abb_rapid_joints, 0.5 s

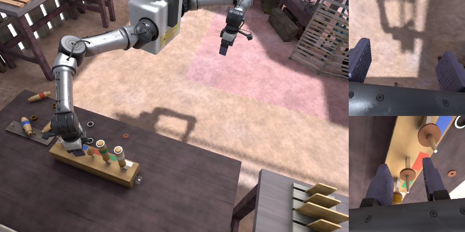R joints 47 113 -72 66 115 -77 -88, 161 -840 166, 0 2 -100, -66 75 1, 43. L joints 104 18 -85 103 105 -96 86, 449 2 277, 0 0 -100, 0 -100 0, 94. Torso joints 260. Base. Camera 678 -1064 983, -26 56 -79, 87 49 6
T_ROB_R: MoveAbsJ [46.7,112.6,-72.2,66.4,114.9,-76.7,-88.4], vmax, fine, tool0;
T_ROB_R: g_MoveTo 43.4;
T_ROB_L: MoveAbsJ [103.8,18.3,-85.2,102.6,104.9,-95.9,85.7], vmax, fine, tool0;
T_ROB_L: g_MoveTo 94.0;
Set_torso [260.4];
Set_base [0.0,0.0,0.0];

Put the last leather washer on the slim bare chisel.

T_ROB_R: MoveAbsJ [49.0,122.6,-70.2,90.6,112.0,-74.8,-89.3], vmax, fine, tool0;
